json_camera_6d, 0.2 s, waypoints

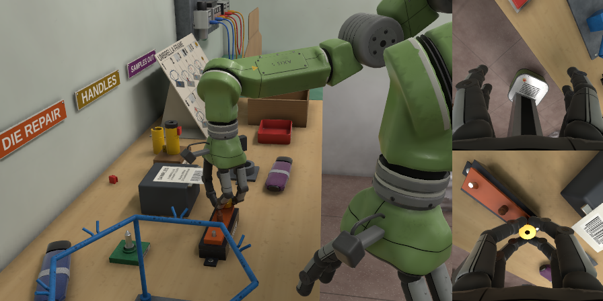R -2 104 921, 3 91 41, -53 -33 78, 1, tips 19 -8 145, 18 9 145, -18 7 145, -18 -7 145. L 149 174 451, -7 91 41, -63 -36 69, 126, tips 18 74 147, 18 -74 147, -18 -74 147, -18 74 147. Base. Camera 522, -3 -92 -40
{"right": {"position": [-0.002, 0.104, 0.921], "rotation": [-0.846, 0.238, -0.478, -0.533, -0.331, 0.779], "gripper": 0.001, "thumb": [0.019, -0.008, 0.145], "index": [0.018, 0.009, 0.145], "middle": [-0.018, 0.007, 0.145], "ring": [-0.018, -0.007, 0.145]}, "left": {"position": [0.149, 0.174, 0.451], "rotation": [-0.777, 0.206, -0.595, -0.626, -0.360, 0.692], "gripper": 0.126, "thumb": [0.018, 0.074, 0.147], "index": [0.018, -0.074, 0.147], "middle": [-0.018, -0.074, 0.147], "ring": [-0.018, 0.074, 0.147]}, "base": [0.000, 0.000, 0.000]}

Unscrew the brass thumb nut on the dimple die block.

{"right": {"position": [-0.002, 0.104, 0.920], "rotation": [-0.959, 0.140, -0.245, -0.281, -0.383, 0.880], "gripper": 0.019, "thumb": [0.018, -0.018, 0.147], "index": [0.018, 0.018, 0.146], "middle": [-0.018, 0.018, 0.147], "ring": [-0.018, -0.018, 0.147]}, "left": {"position": [0.149, 0.174, 0.451], "rotation": [-0.777, 0.205, -0.596, -0.625, -0.361, 0.692], "gripper": 0.126, "thumb": [0.018, 0.074, 0.147], "index": [0.018, -0.074, 0.147], "middle": [-0.018, -0.074, 0.147], "ring": [-0.018, 0.074, 0.147]}, "base": [0.000, 0.000, 0.000]}
